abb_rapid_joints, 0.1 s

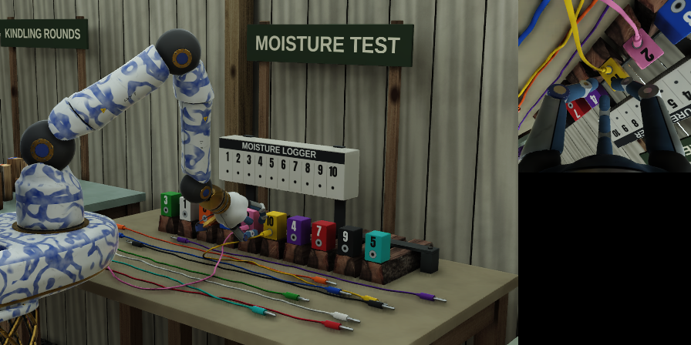R joints 48 48 22 130 -27 -48 -29, 563 -145 886, 86 3 -51, 49 26 83, 23, tips 0 -20 147, 17 10 146, -17 10 146. Torso joints 565. Base. Camera -884 -1360 1364, 76 63 -18, 64 -77 1
MoveAbsJ [48.0,48.2,21.5,130.4,-26.8,-47.9,-29.1], vmax, fine, tool0;
g_MoveTo 23.2;
Set_thumb [0.0,-19.8,146.8];
Set_index [16.8,10.1,146.4];
Set_middle [-16.9,9.7,146.2];
Set_torso [565.0];
Set_base [0.0,0.0,0.0];

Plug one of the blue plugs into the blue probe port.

MoveAbsJ [43.9,42.2,20.6,133.8,-25.8,-43.5,-33.3], vmax, fine, tool0;
g_MoveTo 22.7;
Set_thumb [0.0,-19.6,146.7];
Set_index [16.7,9.8,146.2];
Set_middle [-17.1,9.6,146.2];
Set_base [-0.2,-0.1,0.0];
